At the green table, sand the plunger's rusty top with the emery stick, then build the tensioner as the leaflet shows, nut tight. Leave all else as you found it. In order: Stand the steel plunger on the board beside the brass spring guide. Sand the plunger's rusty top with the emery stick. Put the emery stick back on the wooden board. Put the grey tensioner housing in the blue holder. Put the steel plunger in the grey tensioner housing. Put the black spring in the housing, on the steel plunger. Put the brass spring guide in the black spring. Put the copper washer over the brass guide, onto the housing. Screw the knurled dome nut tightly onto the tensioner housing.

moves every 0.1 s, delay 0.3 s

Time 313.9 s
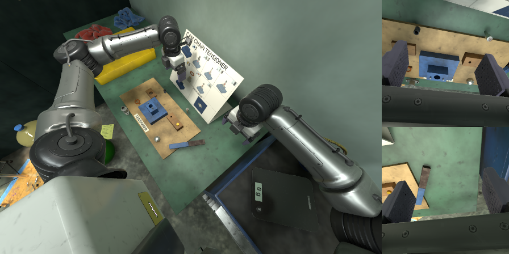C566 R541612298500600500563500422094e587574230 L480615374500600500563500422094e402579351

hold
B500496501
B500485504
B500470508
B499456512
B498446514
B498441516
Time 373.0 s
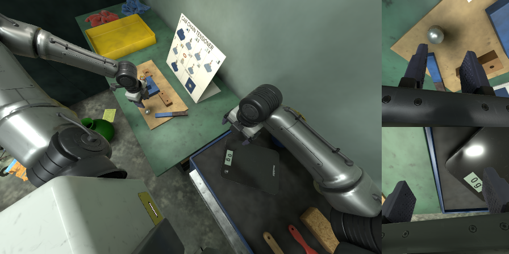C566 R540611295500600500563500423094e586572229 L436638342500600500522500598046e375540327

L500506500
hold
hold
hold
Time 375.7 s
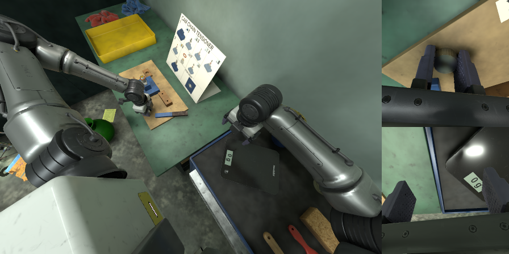C566 R540611295500600500563500423094e586572229 L437653340500600500518500598029e377551333

L495470533500488500500
L494468542500485500500
L493467545500484500500
L493467546500484500500
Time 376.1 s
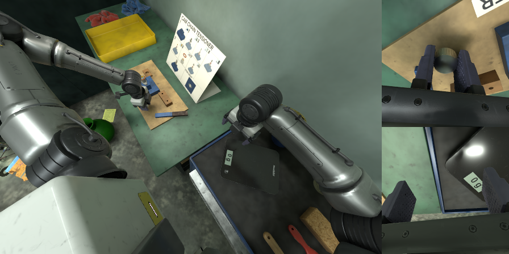C566 R540611296500600500563500423094e586572229 L435643349499600500507500600029e376544330

L494468546500484500500e497501498
L494470545501484500500e499506501
L494481538501486500500
L495494530500489500500
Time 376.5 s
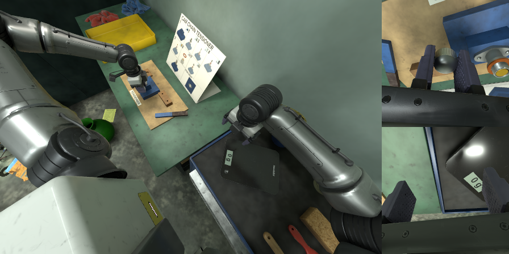C566 R540611295500600500563500423094e586572228 L432631366500600499486500599029e375541328

L498504518500494500500
L500509507
L499508501
L499503499500499500500
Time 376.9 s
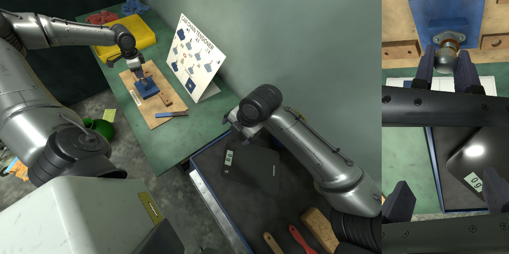C566 R540611296500600500563500423094e586572228 L430625382500600500467500594029e376546330

hold
hold
L501502500
L501504500
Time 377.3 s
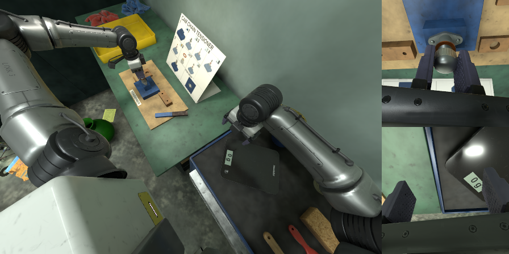C566 R540611296500600500563500423094e586572229 L430627382500600500466500594029e376547331

L501505500
L500505501
L500505501
L500505500
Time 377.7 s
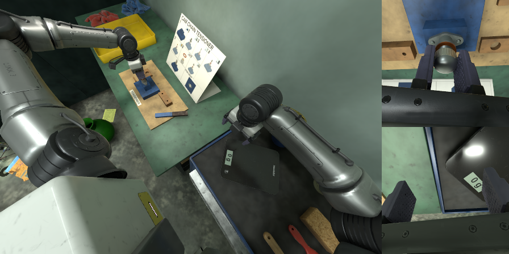C566 R540611296500600500563500423094e586572229 L430628382500600500466500594029e376547331

hold
hold
L500502500500508500500
L500502500500518500500
L500502500500533500500
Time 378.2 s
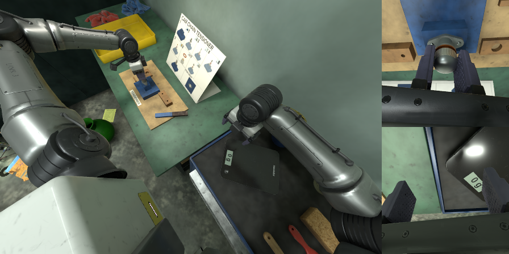C566 R540611296500600500563500423094e586572229 L430629382500600500466500594029e377548331

L500502500500547500500
L500502500500553500500
L500502500500554500500
L500502500500555500500
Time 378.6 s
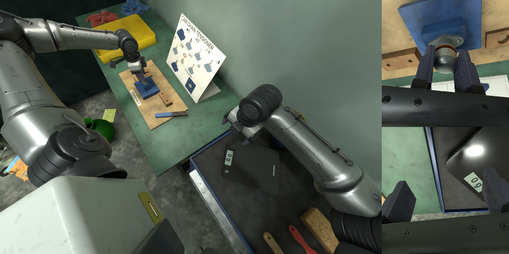C566 R540611296500600500563500423094e586572229 L430629382500600500501500600029e377548331

L500502500500555500500
L500502500500555500500
L500502500500554500500
L500502500500554500500
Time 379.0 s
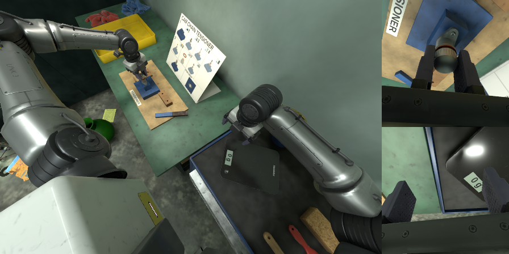C566 R540611296500600500563500423094e586572229 L430629382500600500573500569029e376549331

L500502500500555500500
L500502501500555500500
L500502501500554500500
L500502500500554500500
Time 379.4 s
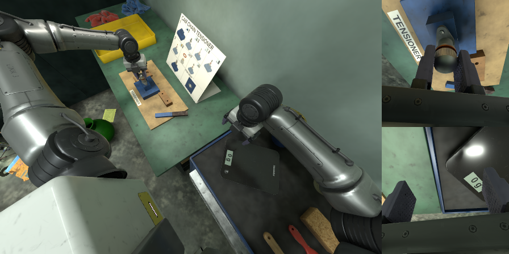C566 R540611296500600500563500423094e586572229 L430629382500600500600500496029e376549331

L500502500500555500500
L500502500500555500500
L500501500500554500500
L500501500500554500500
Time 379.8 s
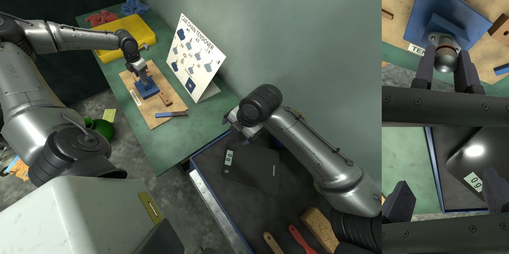C566 R540611296500600500563500423094e586572229 L430629382500600500567500425029e376549331

L500501500500555500500
L500501500500554500500
L501501500500554500500
L500501500500554500500
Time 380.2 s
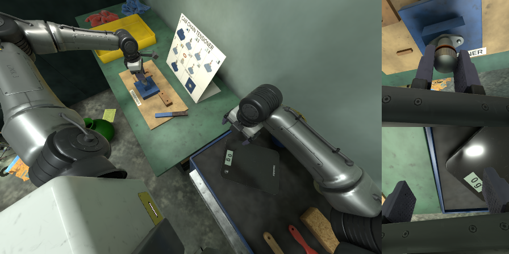C566 R540611296500600500563500423094e586572229 L430629382500600500492500400029e376550331

L500501500500554500500
L500501500500554500500
L500501500500554500500e499504500
L500501500500554500500
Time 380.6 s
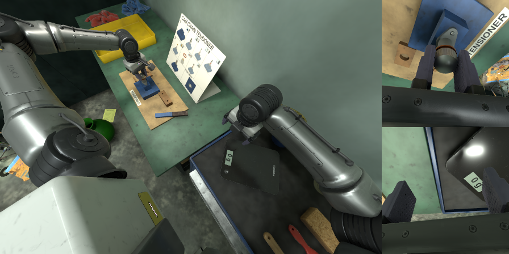C566 R540611296500600500563500423094e586572228 L430630382500600500423500436029e376550331

L500501500500554500500
L500501500500554500500
L500501500500550500510
L500501500500531500509
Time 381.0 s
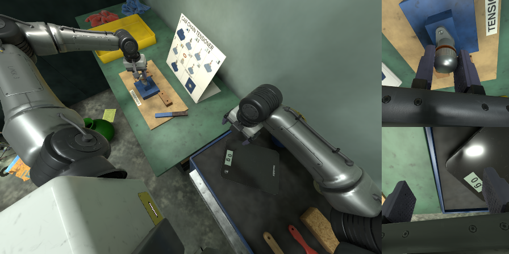C566 R540611295500600500563500423094e586572229 L430630382500600500400500501029e376551331

L500501500500512500500
hold
L500500500500499500500
L500499500500492500500
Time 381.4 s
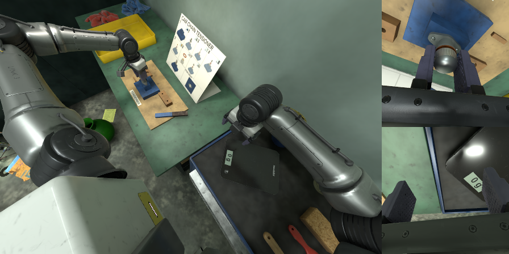C566 R540611296500600500563500423094e586572229 L430630382500600500423500563035e376551331

L500499500500482500500
L500499500500466500500
L500500500500453500500
L500500500500447500500
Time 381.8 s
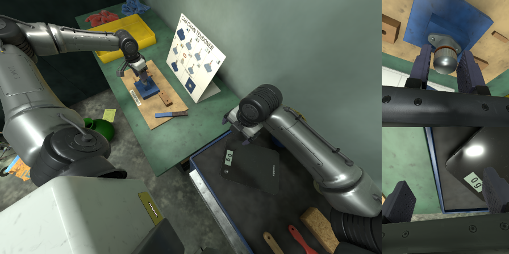C566 R540611296500600500563500423094e586572229 L430630382500600500418500557038e376551331

L500500500500445500500
L500500500500445500500
L500500500500445500500
L500500500500445500500
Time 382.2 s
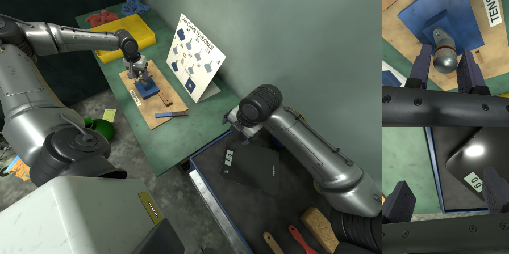C566 R540611296500600500563500423094e586572229 L430630382500600500400500492038e376550331

L500500500500444500500e499504500
L500500500500444500500
L501500500500445500500
L500500500500445500500
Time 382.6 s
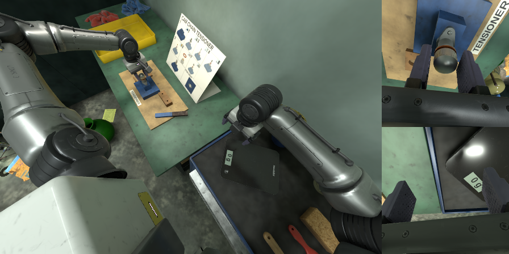C566 R540611296500600500563500423094e586572229 L430630382500600500438500422038e376550331

L500500500500445500500
L500500500500445500500
L500500500500445500500
L500500500500445500500
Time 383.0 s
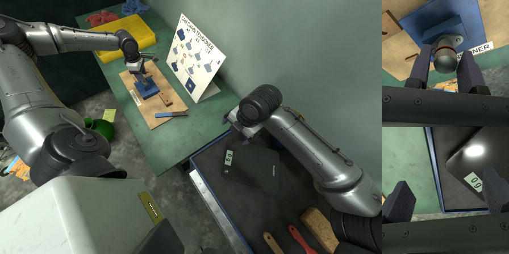C566 R540611296500600500563500423094e586572229 L430630382500600500515500401038e376550331

L500500500500444500500
L500500500500444500500
L500500500500445500500
L500500500500445500500
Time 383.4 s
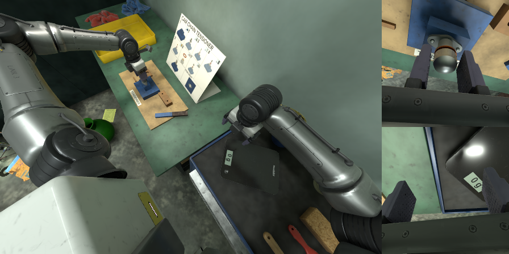C566 R540611296500600500563500423094e586572229 L430630382500600500582500443038e376550331

L500500500500444500500
L500500500500444500500
L500500500500448500500
L500500500500468500500
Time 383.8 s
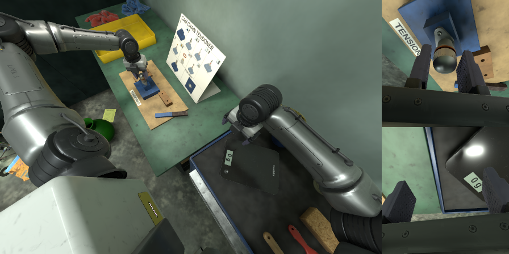C566 R540611296500600500563500423094e586572229 L430630382499600500598501522038e376549331

L500500500501488500500
hold
hold
L500500500499501500485
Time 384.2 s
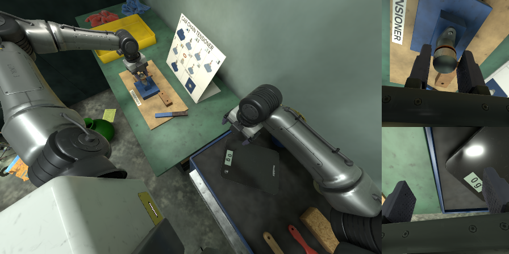C566 R540611296500600500563500423094e586572229 L430630382500600500569501572038e377549332

hold
hold
L500500500500501499500
L500501500500508499500
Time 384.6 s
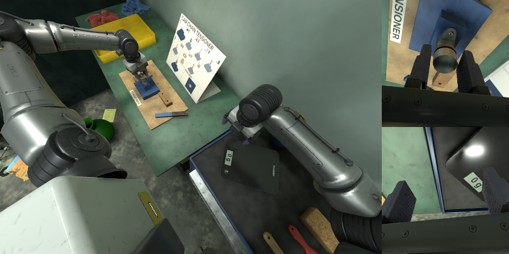C566 R540611296500600500563500423094e586572229 L430630382500600500568501573038e377549332

L500502500500517500500
L500502500500533500500
L500502500500547500500
L500502500500554500500
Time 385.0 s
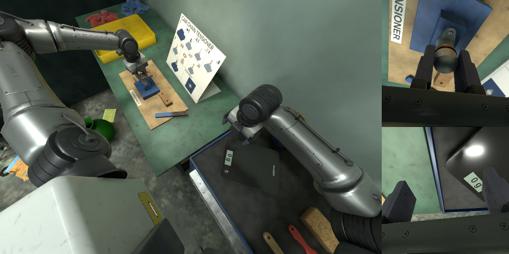C566 R540611296500600500563500423094e586572229 L430630382500600500574500567029e376549331

L500502500500556500500
L500502500501556500500
L500502500501556500500
L500501500500556500500
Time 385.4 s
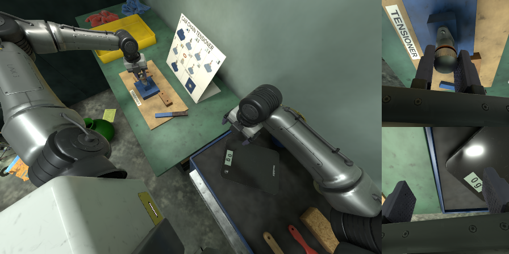C566 R540611296500600500563500423094e586572229 L430630382500600499600500505029e376549331

L501501500500556500500
L501501500501556500500
L501501500501555500500
L501501500500555500500
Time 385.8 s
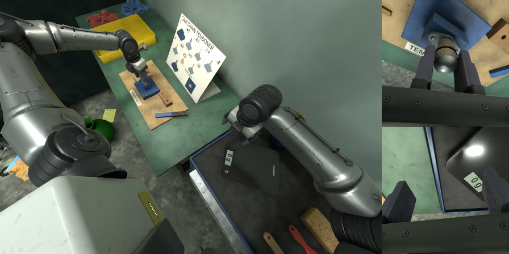C566 R540611296500600500563500423094e586572229 L430630382500600499571499430029e376550331

L501501500500556500500
L501501500501556500500
L501501500501555499500
L501501500500555499500
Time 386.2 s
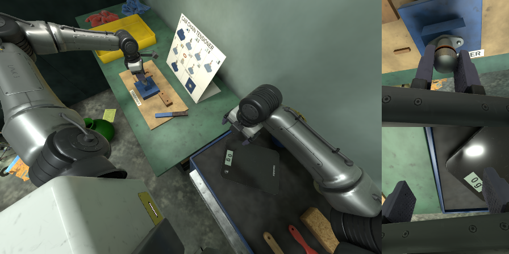C566 R540611296500600500563500423094e586572228 L430630382500600499497499400029e376550331

L501501500500555500500e498505499
L501501500500556500500
L501501500500556499500
L501501500500555499500
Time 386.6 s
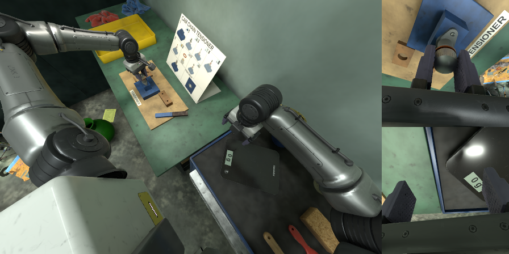C566 R540611296500600500563500423094e586572228 L430630382500600499425499434029e376551331

L501501500500555499500
L500501500500556499500
L500501500500552499510
L500501500500532499509
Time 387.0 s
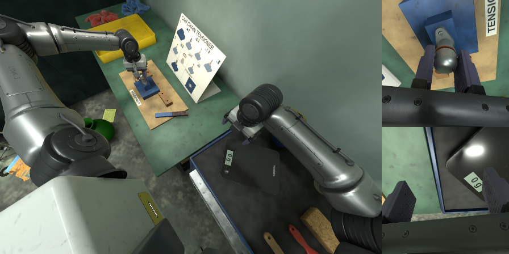C566 R540610296500600500563500423094e586572229 L430630382499600500401499510029e376551331

L500501500500512500500
L500500500
L500499500500498500500
L500499500500491500500
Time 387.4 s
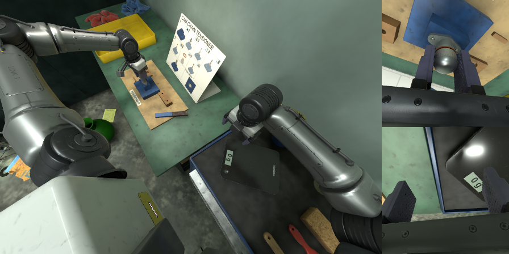C566 R540610296500600500563500423094e586572229 L430630382500600500424500565037e376551331

L500499500500483500500
L500499500500467500500
L500500500500453500500
L500500500500446500500
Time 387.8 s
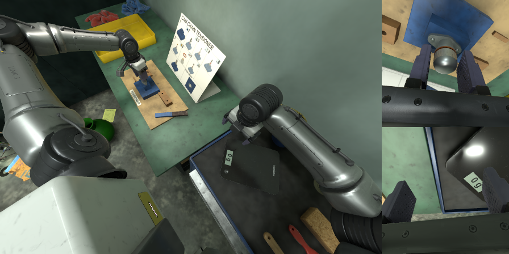C566 R540610296500600500563500423094e586572229 L430630382500600500419500558038e376551331

L500500500500445500500
L500500500500445500500
L500500500500445500500
L500500500500445500500
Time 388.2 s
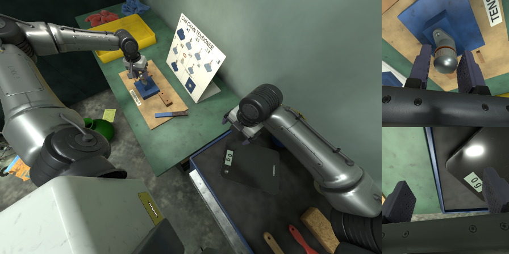C566 R540610296500600500563500423094e586572229 L430630382500600500400500493038e376550331

L500500500500444500500
L500500500500445500500
L500500500500445500500
L500500500500445500500e499503500
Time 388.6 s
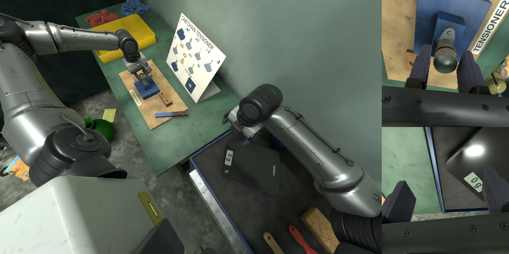C566 R540610296500600500563500423094e586572229 L430630382500600500437500423038e376550331

L500500500500445500500
L500500500500445500500
L500500500499445500500
L500500500500445500500
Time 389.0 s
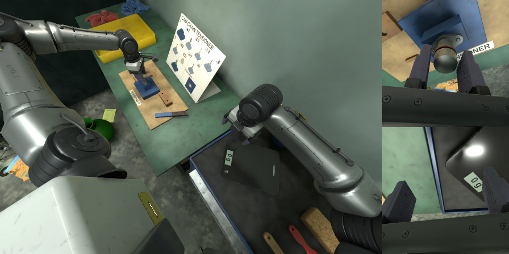C566 R540610296500600500563500423094e586572229 L430630382500600500513500401038e376550331

L500500500500445500500
L500500500500444500500
L500500500500444500500
L500500500500445500500
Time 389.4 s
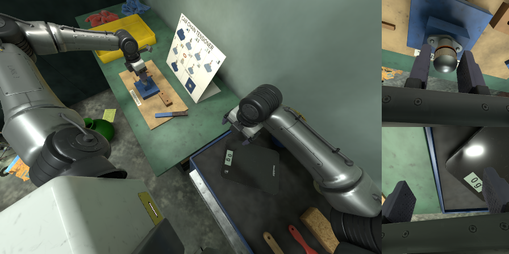C566 R540611296500600500563500423094e586572229 L430630382500600500581500442038e376550331

L500500500500445500500
L500500500500445500500
L500500500500448500500
L500500500500467500500
